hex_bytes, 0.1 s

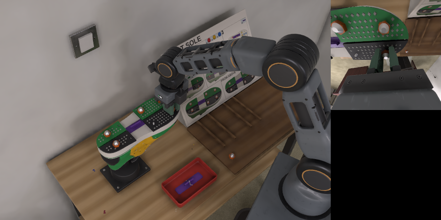R 11 887 754, 0 100 0, 69 0 72, 18. Camera 1118, -1 77 64, 100 1 0

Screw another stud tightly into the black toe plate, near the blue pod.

80080080D800800800FFF
